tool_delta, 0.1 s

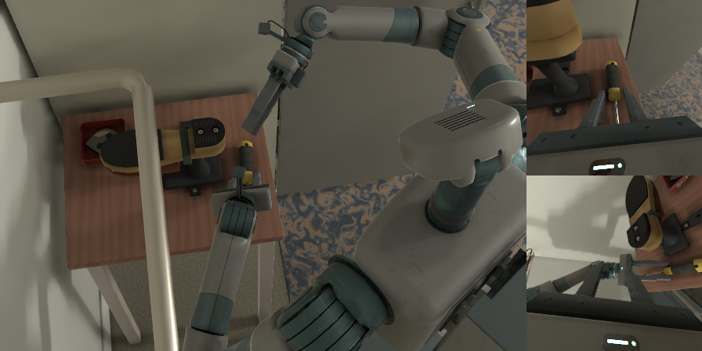R -15 1347 832, -51 42 -75, 14 90 41, 52. L -28 1561 820, 6 67 74, 99 -15 6, 42. Base. Camera 1586, 1 88 47, 100 -1 0

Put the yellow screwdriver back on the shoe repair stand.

R500500500500500500500 L517502482 B500500500
